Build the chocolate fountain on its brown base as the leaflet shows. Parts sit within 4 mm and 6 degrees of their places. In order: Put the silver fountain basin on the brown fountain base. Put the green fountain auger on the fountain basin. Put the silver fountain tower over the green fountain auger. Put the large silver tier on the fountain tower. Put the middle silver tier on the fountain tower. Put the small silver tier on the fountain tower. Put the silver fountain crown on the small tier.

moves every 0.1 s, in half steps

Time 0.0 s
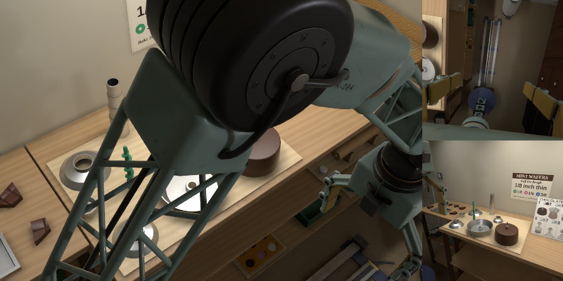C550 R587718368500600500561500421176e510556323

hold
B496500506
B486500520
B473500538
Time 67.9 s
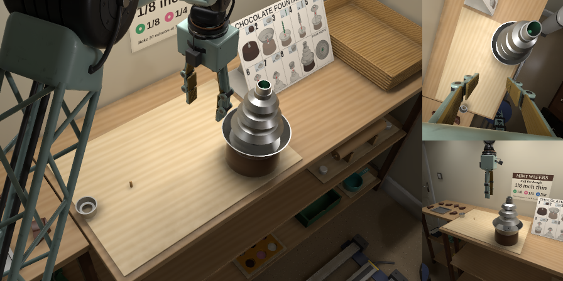C550 R504721464501600501579499438086e466577370

R412550460
R413552462
R415552461
R415554461
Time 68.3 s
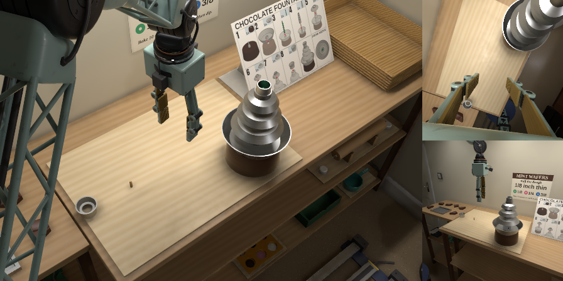C550 R486732456501600500579499438086e457573368

R415556461
R413556462
R413556462
R415554461
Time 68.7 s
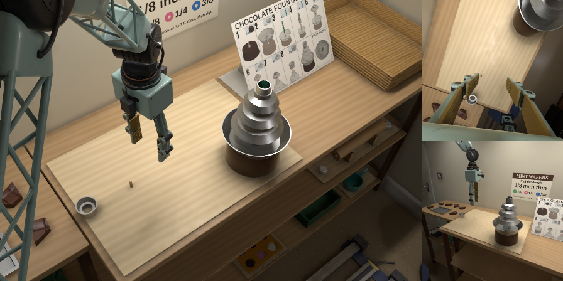C550 R468744448501600500579499438086e449573370

R415556461
R415556461
R416556463
R416558463
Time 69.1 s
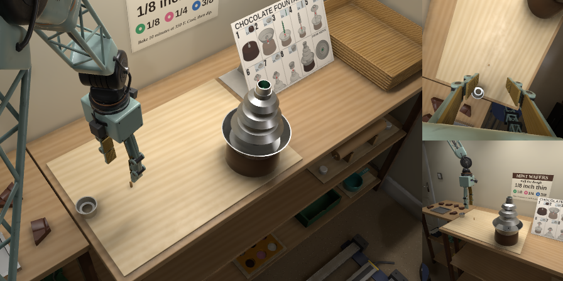C550 R450756440501600500579499438086e440574373

R416558463
R416560463
R418558464
R426556466
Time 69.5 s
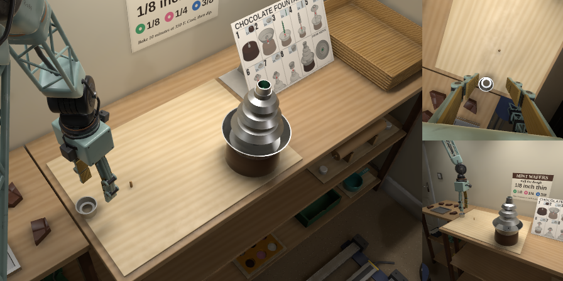C550 R433769432501600500579499438086e430578379

R438550472
R457540480
R477528489
R491514495
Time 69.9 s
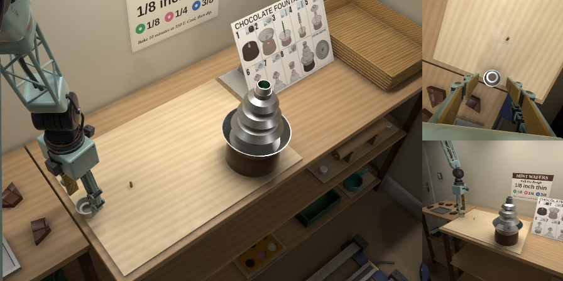C550 R425777428501600500579499438086e424582384

hold
hold
hold
R501510502
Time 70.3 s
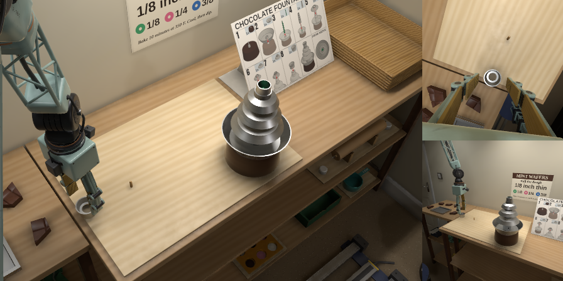C550 R425777428500600500579500438085e424583384

R501524502
R501536502
R502540499
R500530500
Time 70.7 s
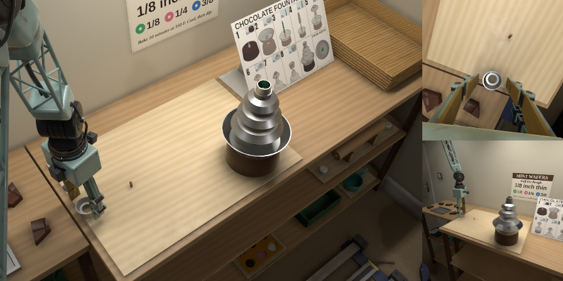C550 R425784428500600500579500438086e425587389

R500520500
R500508500
hold
hold
R500500500500500500462
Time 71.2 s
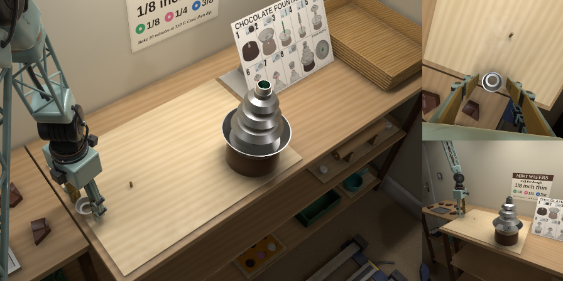C550 R425786428500600500579500438086e425589391

hold
hold
hold
hold
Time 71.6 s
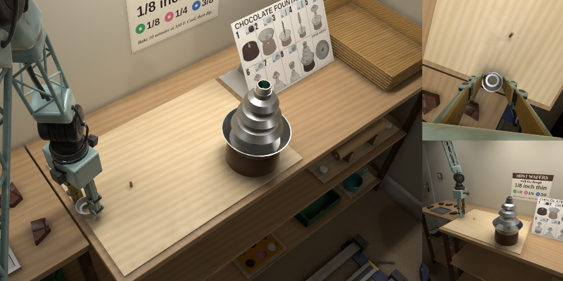C550 R425786428500600500579500438057e425589391

hold
hold
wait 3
R503480501
R509458505
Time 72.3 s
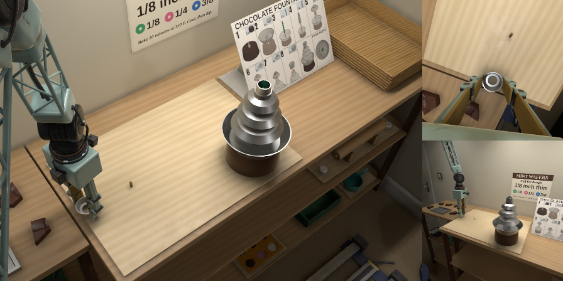C550 R425785429500600500579500438057e425589390

R534438515
R559432527
R579428536
R583430536500500500500
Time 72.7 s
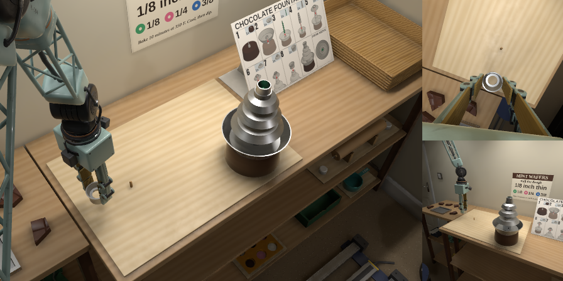C550 R436771433499600500579500438057e432580381

R586432537
R587434538
R587434538
R587436538
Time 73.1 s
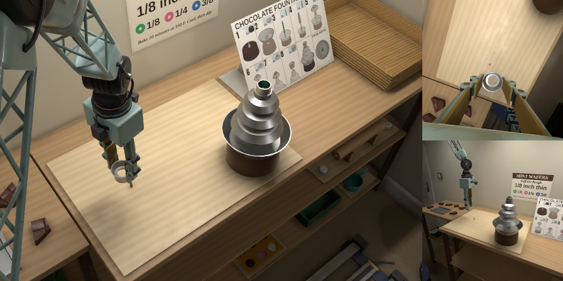C550 R454756441499600500579501439057e443575374

R588436540
R586436541
R588438540
R587438538
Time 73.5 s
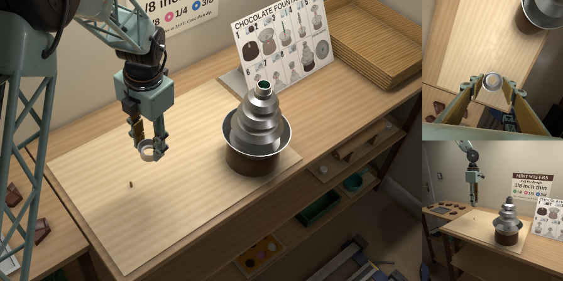C550 R472743449499600500579501438057e451573370

R587438538
R588438540
R588438540
R588440540
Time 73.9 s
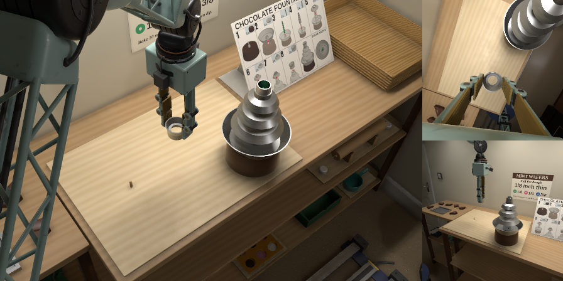C550 R490729457499600500579501438057e459574368

R590442539
R590442541
R591444543
R591444543
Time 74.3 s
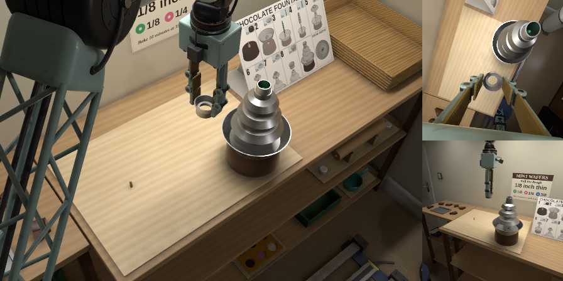C550 R509716466499600500579501438057e467578370

R591448543
R593448542
R596454543
R597462545
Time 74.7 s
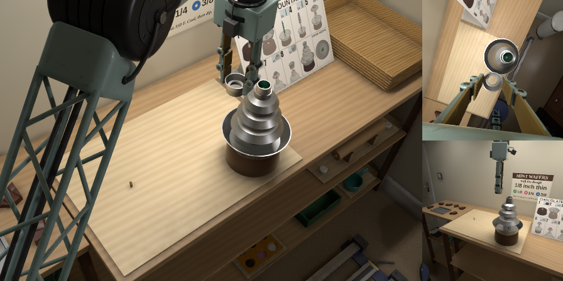C550 R528704474499600499579500438057e477586374

R591480543
R581500539
R552518526
R525528515
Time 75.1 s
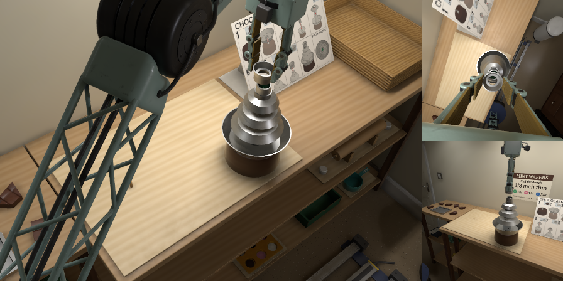C550 R544702482498600499579501438057e487598381

R505520506
R501510502
hold
hold
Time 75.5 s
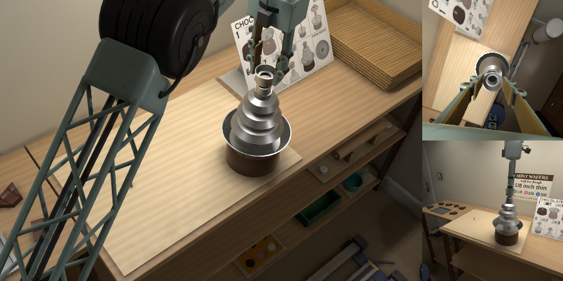C550 R545705482500600500579500438057e487598381

R497508499
R499514498
R499514498
R499512498
